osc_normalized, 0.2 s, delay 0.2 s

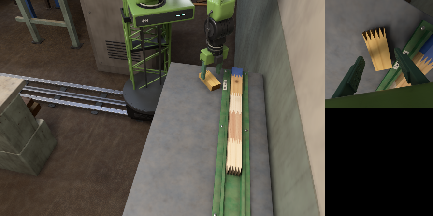R 641 132 51, 0 0 -100, -17 99 0, 70. Base. Camera 1419 -310 793, -64 17 -74, 27 96 -1

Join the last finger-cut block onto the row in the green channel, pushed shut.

[-0.007, 0.001, -0.049, 0.000, 0.000, 0.000, -0.35, 0.000, 0.000, 0.000]
